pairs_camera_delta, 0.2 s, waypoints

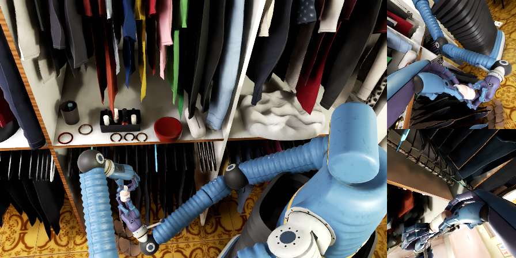R -276 284 1391, -14 -79 -59, -70 -35 63, 34, tips 15 18 145, 24 67 143, 6 67 143, -9 35 57. L -272 233 1331, -12 60 79, -95 17 -27, 25, tips 15 -21 144, 24 -60 143, 7 -62 143, -9 -36 57. Camera 2058, 9 -64 -77

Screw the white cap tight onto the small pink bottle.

R: position x=+0 y=-1 z=+0 rotation rx=-0.6 ry=-0.6 rz=+0.0 grip=-15 thumb thumb_x=+2 thumb_y=+22 thumb_z=-1 index index_x=-3 index_y=-16 index_z=-6 middle middle_x=+0 middle_y=-14 middle_z=-6 ring ring_x=+0 ring_y=-1 ring_z=+1 | L: position x=+0 y=+0 z=+1 rotation rx=+1.4 ry=-7.1 rz=-9.6 grip=+1 thumb thumb_x=+0 thumb_y=+1 thumb_z=+0 index index_x=+0 index_y=-1 index_z=+0 middle middle_x=+0 middle_y=+0 middle_z=+0 ring ring_x=+0 ring_y=+0 ring_z=+0
